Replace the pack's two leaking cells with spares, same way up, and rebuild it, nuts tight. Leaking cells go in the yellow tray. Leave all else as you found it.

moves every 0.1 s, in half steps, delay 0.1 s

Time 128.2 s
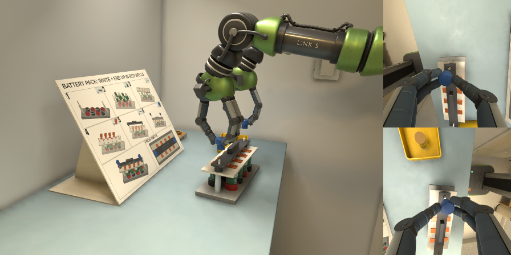C514 R543547469517599496596483478017t500481645i512514647m488516646e637490464 L519547421514598490420518557017t500516645i512482646m488482646e605491380

L503498499
R503504499 L501502498
R502510501499500502500 L498510499
R502522501 L498520499
R503532499498500503500 L498530499501500503500
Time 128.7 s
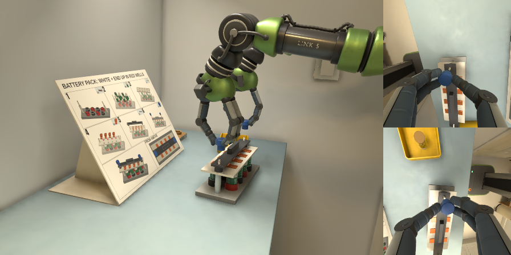C514 R543548469516599496596483478017t500481645i512514647m488516646e638490464 L519548420514598490419517557017t500516645i512482646m488482646e605490380

R504536498 L500534500
R504536498 L503534499
R503530499 L503528499
R503522499 L503520499
L503512499
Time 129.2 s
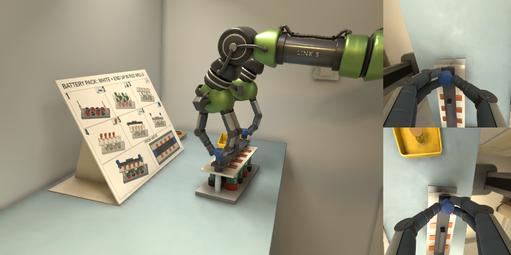C514 R543555469515599495596484478017t500481645i512514647m488516646e638491464 L519554420513599490419517557017t500516645i512482646m488482646e605491380

hold
hold
R502504501
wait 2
R502502501501524498500 L503502499498524499500
R500502500502550497500 L503500499499550497500
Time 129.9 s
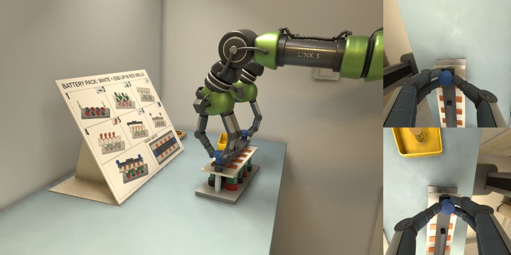C514 R543555469515599495596484477017t500481645i512514647m488517646e638490464 L519555420513599490419516557017t500516645i512482646m488482646e605490380

R502502501500588496500 L505500499499590497500
R502502501499618497500 L505502499499620497500
R503502502500640500500 L507500500500640500500
R503500502502650501500 L507500500502650501500
R503500502503654499500 L507500497503652499500
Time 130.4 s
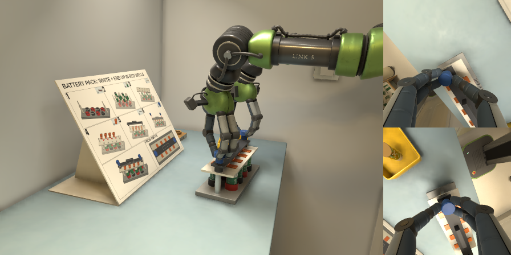C514 R543555469511598485560481422017t500482644i512514647m488517646e633487462 L520555421504598482474518595017t500517645i512482646m488483646e601488380

R503500502503654499500 L505500496501654498500
R504500500503654499500 L503500495501654498500
R504500500503654499500 L503500495501654498500
R503500499501654498500 L501500494501652498500
R503500499501654498500 L501500494499652497500m500506499
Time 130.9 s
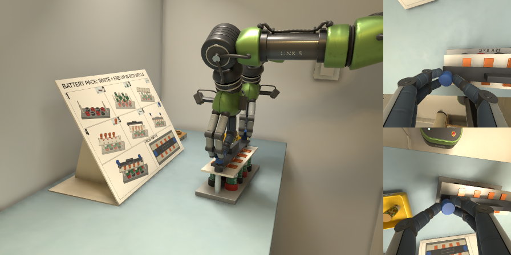C514 R544555469492598483463482409017t500481644i512514647m488517646e625480462 L521555420487598488569518570017t500517645i512483646m488483646e594481383

R503500499499654497500 L500500493498652499500
R504500498499654497500 L500500493498654499500
R504502498499654497500 L500500493498654499500
R504502498499654497500 L499500495498654499500
R501500498499654497500 L497500493498654499500
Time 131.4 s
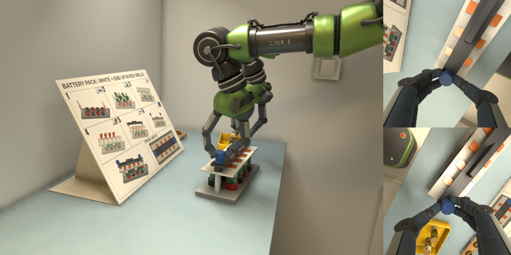C514 R543555468482598498403481488017t500481645i512514647m488516646e620474464 L521555419483598506595518475017t500518645i512483646m488484646e590476387

R501500498498654499500 L496500495497652501500
R500500500498654499500 L495500497497652501500
R500500500497654501500 L496500500496654502500
R500500500497654501500 L496500500496654502500
R500500500497654501500 L496500500498654503500
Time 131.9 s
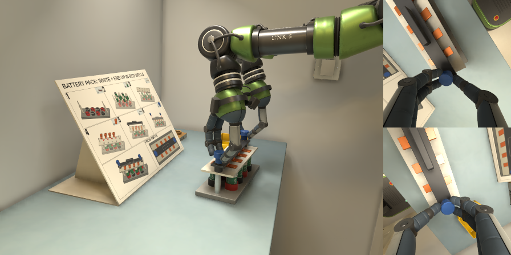C514 R543555468489598515441481578017t500481645i512514647m488516646e624478467 L520555419496598518526518405017t500518645i512483646m488484646e594479388

R500500500497654501500 L496500502499654502500
R499500502497654501500 L495500504499654502500
R499500502498654503500 L497500505499654502500
R499500502498654503500 L497500505500654504500
R501500503498654503500 L499500506501654503500
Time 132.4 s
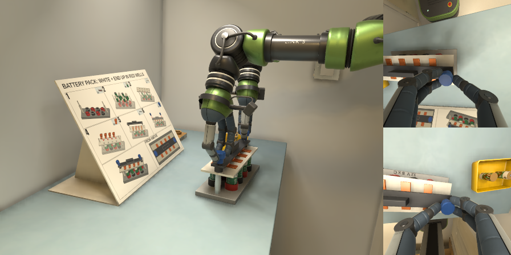C514 R543555468508598517539481590017t500481645i512514647m488516646e632486467 L519555419514598512430519431017t500518645i512483646m488483646e601486385

R500500504499650502500 L500500504501650503500
R501500503499634502500 L501500505501634503500
R499500502501610503500 L501500505502612504500
R500500500501572503500 L501500503502574504500
R500500500501540503500 L502498501
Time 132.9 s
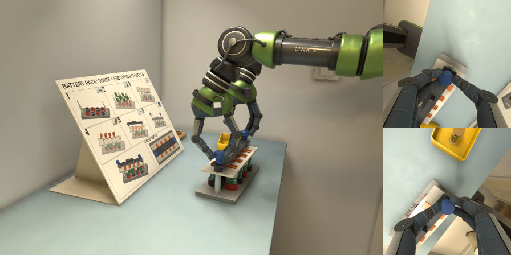C514 R543555469518598504596482523017t500481645i512514647m488517646e636489465 L519555420518598497403518515017t500517645i512483646m488483647e605490381

hold
hold
R501500498502500501500
hold
hold
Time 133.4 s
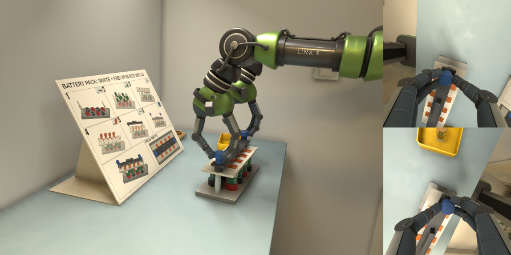C514 R542555469517599502598483511017t500482644i512514647m488517646e637490464 L519555420516599496405517526017t500517645i512483646m488483647e605490381

R503498499500500500500
hold
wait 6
R501498498500496500500t500505499i500494498m500494498 L503500499500496500500t500493498i500506498m500505498
R501500498500488500500t500501500i500498500m500498500 L501500498500488500500t500498500i500502500m500502500
R501500498500468500500t500499500i500501500m500501500 L501500498500468500500t500501500i500499500m500499500
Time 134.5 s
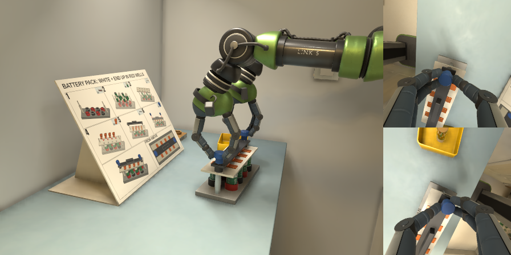C514 R542555469517598502598483513018t500481645i512515647m488517647e637490464 L519555420516599496404517524018t500517646i512482646m488482647e605490381

R502500497500444500500t500498500i500502500m500502500 L502500497500446500500t500502500i500498500m500498500
R503500495500410500500t500497500i500503500m500504500 L502500497500412500500t500503500i500496500m500497500
R505500496500382500500t500496500i500503500m500504500 L503500495500382500500t500505500i500495500m500496500
R505498496500362500500i500503500 L503498495500362500500t500505500i500496500m500496500
R505498496499352502500i500504500m500502500 L505496496499352502500i500498500
